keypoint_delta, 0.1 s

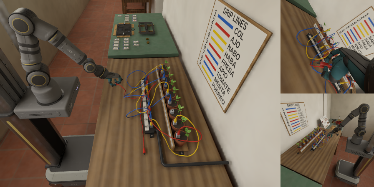R -143 647 734, 17 98 -6, 93 -14 34, 2, tips 13 28 90, 19 47 91, 5 38 53. Base. Camera 1613, 0 70 71, 100 0 0

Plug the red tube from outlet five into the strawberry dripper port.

R525471471524489457514490456t503511494i499490494m500500500 B500500500
